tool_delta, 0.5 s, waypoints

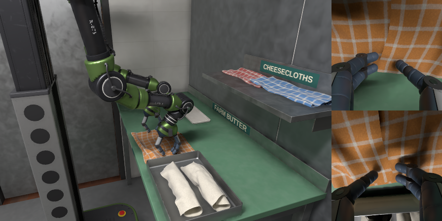R 6 569 876, 2 100 1, 95 -3 32, 30, tips 0 -24 146, 12 23 147, -12 23 147. L -75 569 1096, 3 100 1, -95 3 -31, 30, tips 0 24 146, 12 -23 147, -12 -23 146. Base. Camera 1393, 0 39 92, 100 1 0

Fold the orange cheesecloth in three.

R506484468485500500503t500498500i500502500m500503500 L504513467514500500504t500502500i500497500m500497500 B500500500
